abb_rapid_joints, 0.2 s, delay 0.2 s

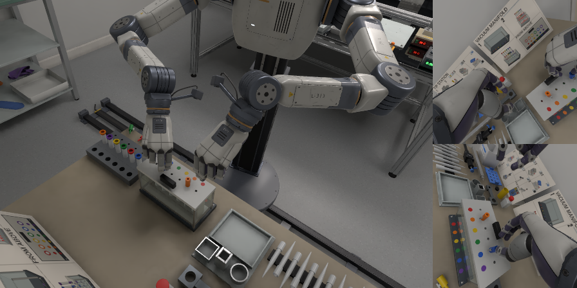R joints 56 38 -63 96 48 -62 22, 618 -128 969, 5 -4 -100, 86 51 2, 19, tips 16 28 125, 23 62 125, 6 62 125, -10 40 66, -22 40 59. L joints 80 22 -79 81 59 -65 36, 668 23 1062, 0 0 -100, -91 42 0, 13, tips 15 -27 124, 15 -67 126, 6 -43 74, -10 -40 66, -21 -39 59. Torso joints 781. Camera 1085 157 1593, -68 -20 -71, -37 92 9
T_ROB_R: MoveAbsJ [56.2,37.9,-62.9,95.9,47.7,-61.7,21.6], vmax, fine, tool0;
T_ROB_R: g_MoveTo 19.2;
T_ROB_R: Set_thumb [15.5,27.8,125.5];
T_ROB_R: Set_index [23.4,61.7,125.0];
T_ROB_R: Set_middle [6.4,62.2,125.4];
T_ROB_R: Set_ring [-10.0,40.0,65.9];
T_ROB_R: Set_little [-21.9,39.6,59.0];
T_ROB_L: MoveAbsJ [80.2,22.3,-79.0,80.6,58.9,-64.8,36.1], vmax, fine, tool0;
T_ROB_L: g_MoveTo 12.8;
T_ROB_L: Set_thumb [14.9,-27.3,124.5];
T_ROB_L: Set_index [15.4,-66.9,125.8];
T_ROB_L: Set_middle [6.5,-43.2,73.8];
T_ROB_L: Set_ring [-10.0,-40.4,65.9];
T_ROB_L: Set_little [-21.1,-38.8,59.4];
Set_torso [780.8];

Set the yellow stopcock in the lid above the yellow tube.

T_ROB_R: MoveAbsJ [56.1,37.9,-62.9,96.0,47.6,-61.7,21.7], vmax, fine, tool0;
T_ROB_R: g_MoveTo 16.6;
T_ROB_R: Set_thumb [15.4,30.1,125.0];
T_ROB_R: Set_index [23.3,61.5,125.8];
T_ROB_R: Set_little [-20.9,38.6,59.0];
T_ROB_L: MoveAbsJ [80.2,22.4,-79.0,80.8,58.9,-64.8,36.2], vmax, fine, tool0;
T_ROB_L: Set_thumb [15.3,-27.2,124.5];
T_ROB_L: Set_index [15.0,-66.7,125.8];
T_ROB_L: Set_middle [6.4,-43.3,73.6];
T_ROB_L: Set_ring [-10.0,-40.0,65.5];
T_ROB_L: Set_little [-21.2,-39.1,58.9];
